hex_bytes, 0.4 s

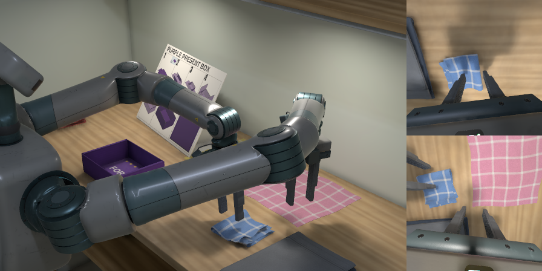R 228 867 1521, -5 100 3, 92 4 40, 49. L 46 910 1529, 6 100 0, -67 5 74, 52. Base. Camera 1754, -1 41 91, 100 3 0

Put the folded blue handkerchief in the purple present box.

7ED8088017EA8536089DB7EE8138117FE84D7E798C800800800
